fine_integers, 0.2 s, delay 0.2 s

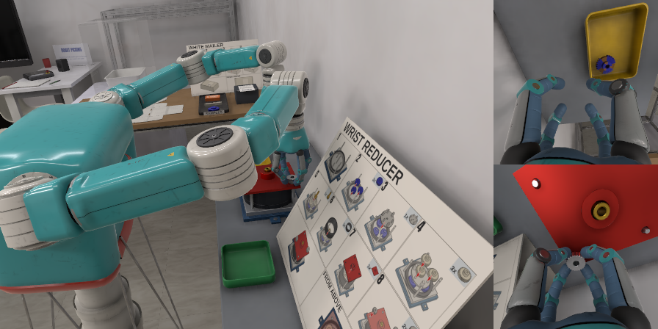R 528 -52 94, 0 0 -100, 94 34 0, 24, tips 0 -18 124, 19 0 124, 0 19 124, -18 0 124. L 548 270 111, 0 0 -100, -81 -58 0, 44, tips 0 29 123, 29 0 123, 0 -29 123, -29 0 123. Base. Camera 363 -820 510, 7 90 -43, 99 -11 -8
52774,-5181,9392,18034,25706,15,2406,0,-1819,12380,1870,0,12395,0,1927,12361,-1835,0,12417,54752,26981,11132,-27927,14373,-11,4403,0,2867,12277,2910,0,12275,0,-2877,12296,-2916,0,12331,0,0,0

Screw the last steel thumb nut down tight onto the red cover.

52761,-5201,9345,27938,14414,7,472,0,1287,9961,-2387,0,8469,0,-2239,8632,2429,0,8473,54764,26974,11123,-27927,14374,-7,4470,0,2876,12277,2848,0,12266,0,-2943,12223,-2904,0,12336,20,-1,0
